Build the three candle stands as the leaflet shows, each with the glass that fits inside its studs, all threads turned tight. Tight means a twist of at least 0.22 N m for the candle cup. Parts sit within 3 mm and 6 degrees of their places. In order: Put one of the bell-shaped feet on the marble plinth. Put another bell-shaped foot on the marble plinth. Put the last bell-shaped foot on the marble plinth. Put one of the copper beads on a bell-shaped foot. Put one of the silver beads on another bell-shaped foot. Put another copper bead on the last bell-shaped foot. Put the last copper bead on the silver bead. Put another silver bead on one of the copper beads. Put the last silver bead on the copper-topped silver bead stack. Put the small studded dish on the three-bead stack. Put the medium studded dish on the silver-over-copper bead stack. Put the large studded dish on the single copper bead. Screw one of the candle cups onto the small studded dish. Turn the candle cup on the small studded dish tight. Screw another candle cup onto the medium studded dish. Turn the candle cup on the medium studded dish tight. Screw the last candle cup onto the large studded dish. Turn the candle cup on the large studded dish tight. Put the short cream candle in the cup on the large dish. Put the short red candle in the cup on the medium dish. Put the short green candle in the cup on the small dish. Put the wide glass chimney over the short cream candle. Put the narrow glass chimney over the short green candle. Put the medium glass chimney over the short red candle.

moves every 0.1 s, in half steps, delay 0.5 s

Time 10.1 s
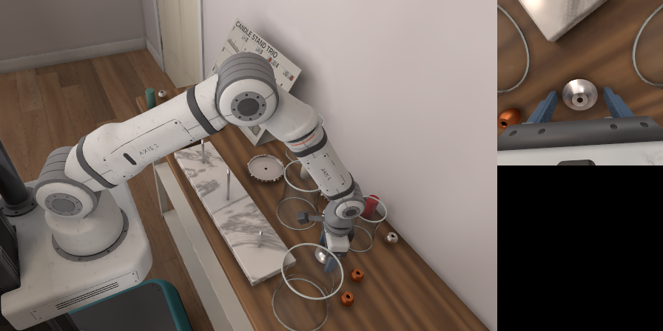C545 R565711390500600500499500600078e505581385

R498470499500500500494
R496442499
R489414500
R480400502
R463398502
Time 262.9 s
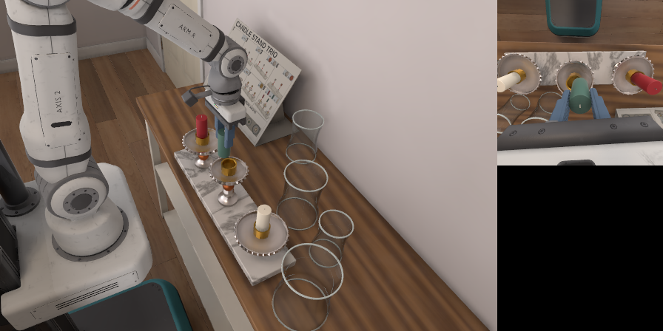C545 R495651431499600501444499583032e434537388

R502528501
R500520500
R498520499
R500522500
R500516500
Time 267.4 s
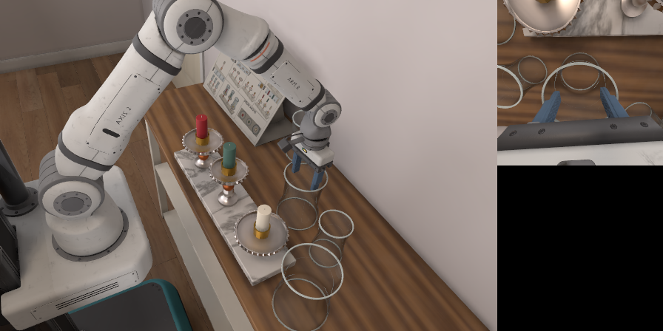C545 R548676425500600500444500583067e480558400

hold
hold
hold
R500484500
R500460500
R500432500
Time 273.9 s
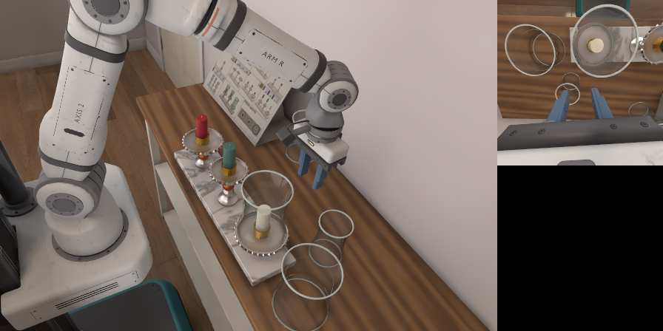C545 R545642392499600500444500583037e461544383

R515566501
R504542499
R500518500
hold
hold
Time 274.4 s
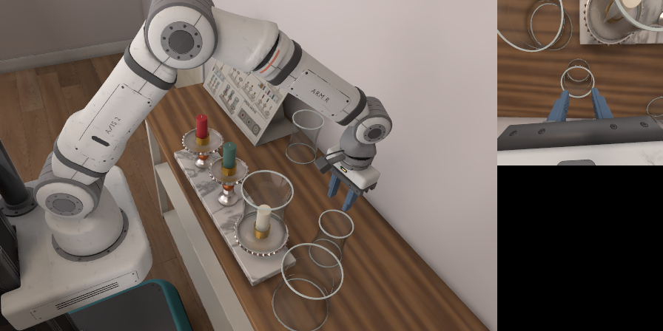C545 R563661392499600500444500583037e482557385

hold
R501526498
R501552498
R501560498
R498552499
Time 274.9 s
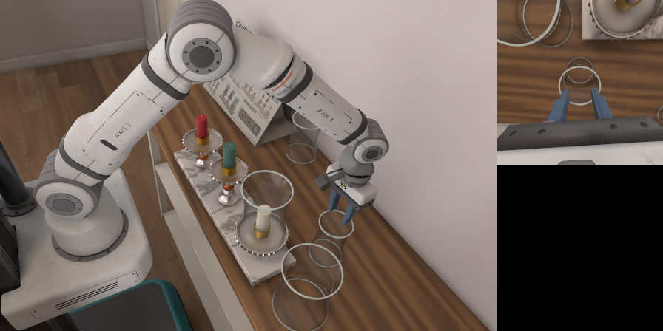C545 R565671392500600500444500583037e487561385

R498530499
hold
hold
hold
R500500500500498500517
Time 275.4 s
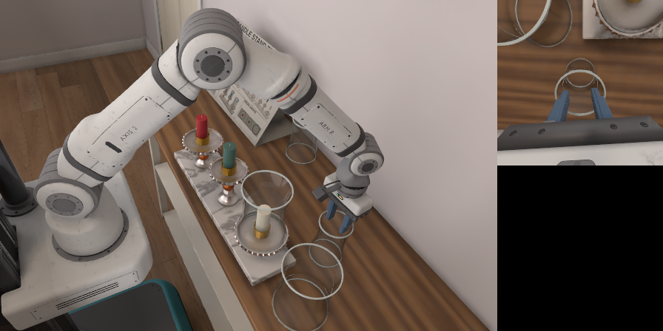C545 R565681392500600500444500583037e491564385

hold
hold
hold
hold
hold
R498486499
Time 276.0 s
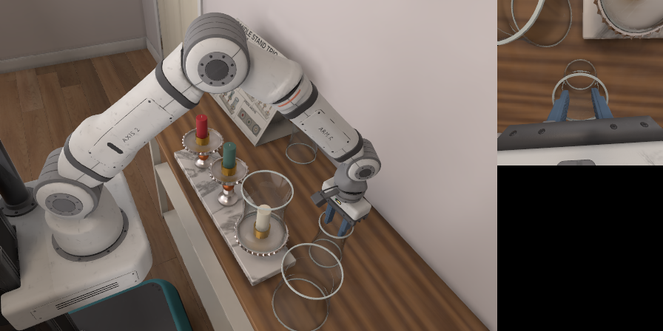C545 R565683392500600500443500582037e493566385

R497460501
R498430506
R494408513
R488400523
R484400535
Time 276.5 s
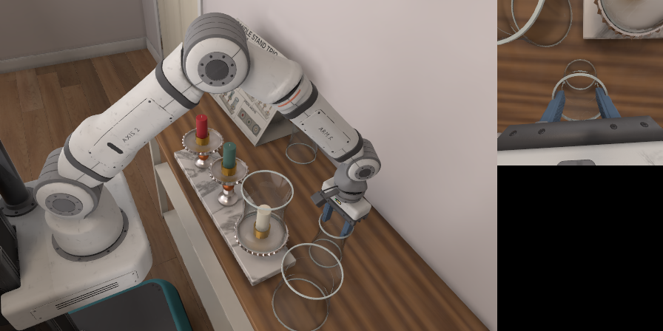C545 R565683392500600500443500582051e493566385

R479408548
R473418560
R467428569
R463438576
R457446580
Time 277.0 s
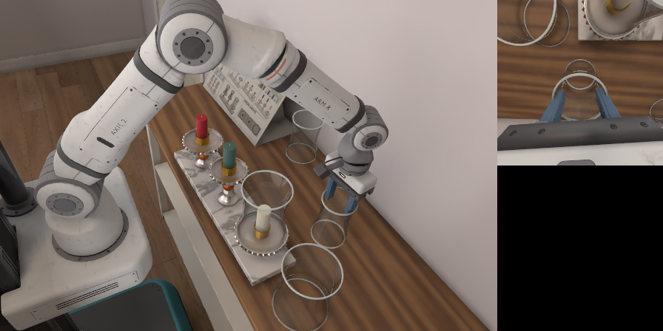C545 R563662396500600500443500582052e484558386

R451448578
R443448571
R434446562
R425446550
R417446537
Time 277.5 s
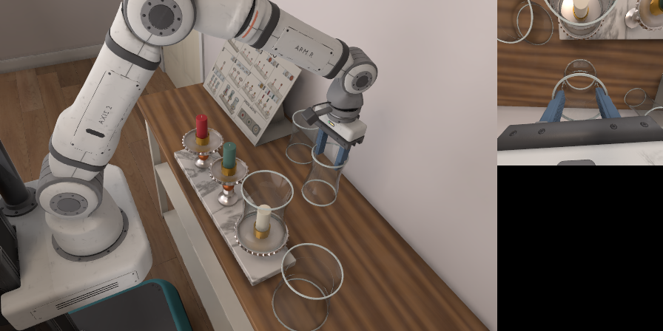C545 R555642414500600500443500582052e472550391

R414446523
R408448510
R404452501
R403456494
R404464490
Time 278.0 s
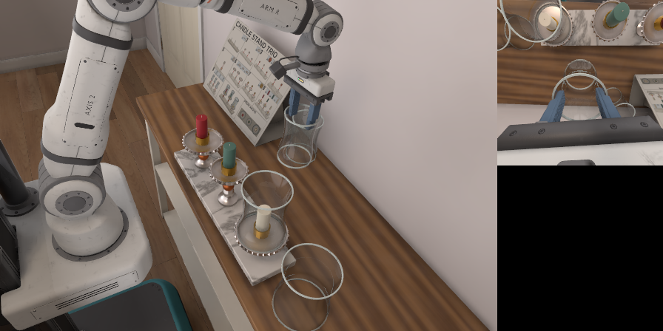C545 R537629430500600499443501582052e457544394

R407478489
R421498489
R449520493
R477526498
R494514500
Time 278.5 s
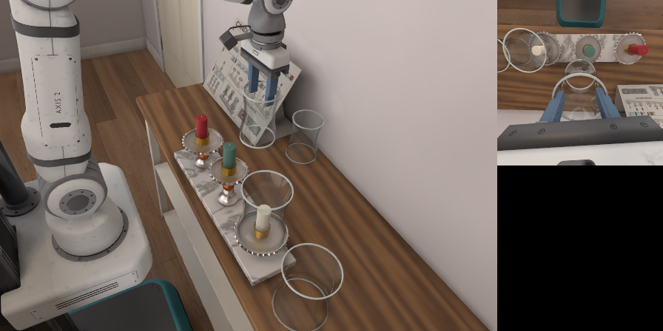C545 R512616432500600500443501582052e435537387

hold
hold
hold
hold
R499522502
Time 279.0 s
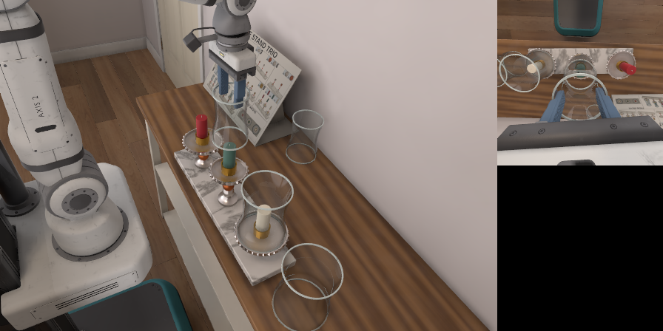C545 R498618430500600500443500582052e422536380

R501548503
R501568503
R500576500
R498578499
R500574500
R500556500
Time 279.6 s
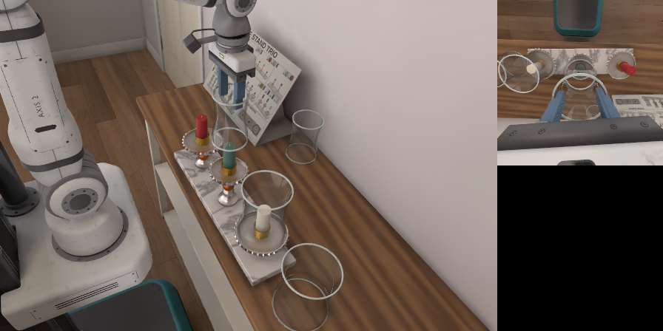C545 R497620430500600500443500582052e423536380

R500536500
R500524500
R500518500
R498510499
hold
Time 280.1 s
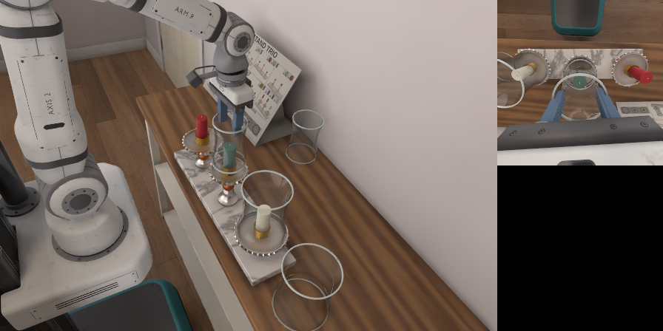C545 R498640430500600500443500582052e430536385

hold
hold
R500500500502502501490
R500500500502502501490
R500500500500500500490
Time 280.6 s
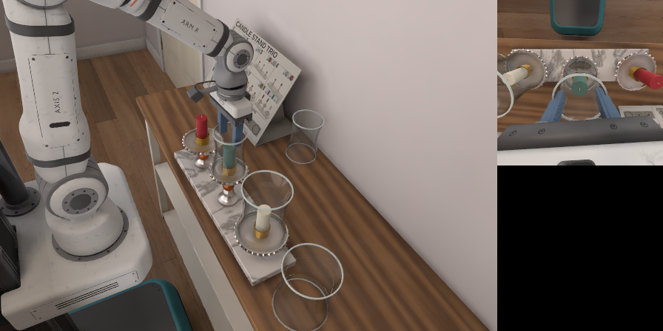C545 R498647430500600500443500582052e433537387

R500500500500500500490
R500500500500500500495
hold
hold
hold
R500486500
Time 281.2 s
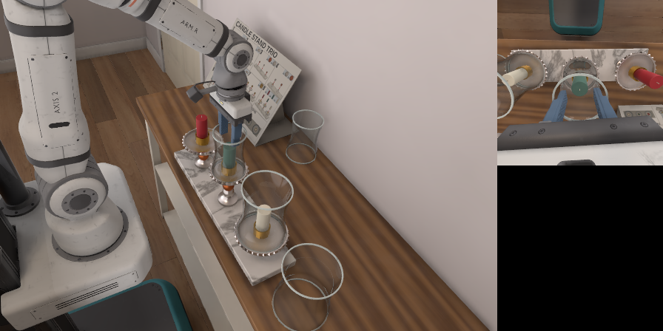C545 R497647430500600500444500583042e433537387

R500462500
R510448508
R524450523
R544470543
R562494560
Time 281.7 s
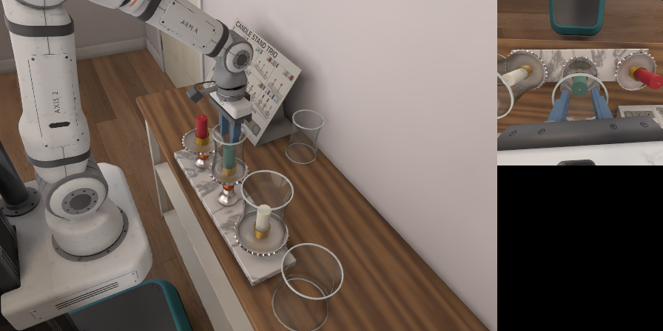C545 R498647430500600500444500583037e433537387

R571514569
R574526572
R572532572
R573536570
R573538570
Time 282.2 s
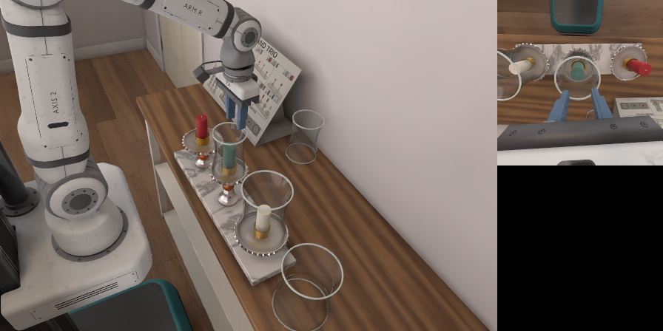C545 R502637435500600500444500583037e433537388

R571538569
R571536569
R570536571
R570538571
R571540569
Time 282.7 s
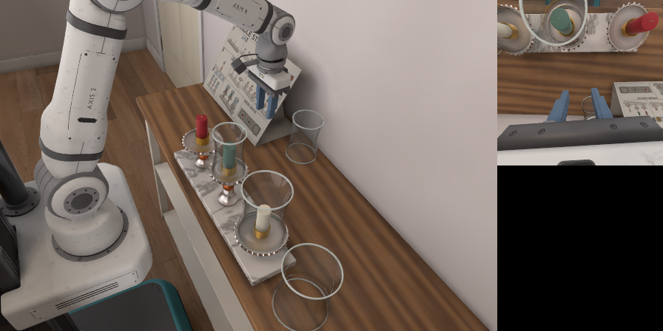C545 R522643454499600500444500583037e454545404

R572542567
R570544567
R559546556
R539544539
R522530521
